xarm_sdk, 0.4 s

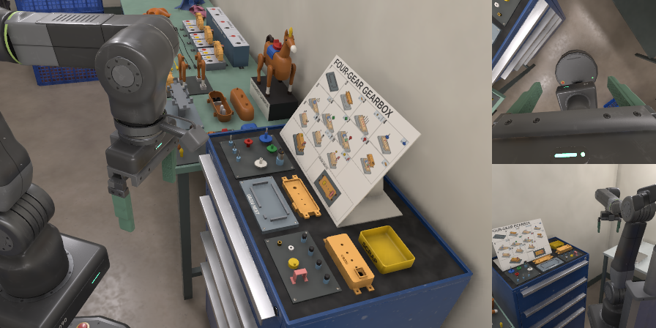R 398 -31 314, 0 0 -100, -8 -100 0, 110. Base. Camera 658 -455 771, -20 76 -62, 95 29 6
arm.set_servo_cartesian([398.4, -30.9, 313.8, 179.8, 0.1, -4.7])
arm.set_gripper_position(850)
base.move(0.0, 0.0, 0.0)

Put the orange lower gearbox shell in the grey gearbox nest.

arm.set_servo_cartesian([436.4, 52.9, 276.5, 180.1, -0.2, -15.1])
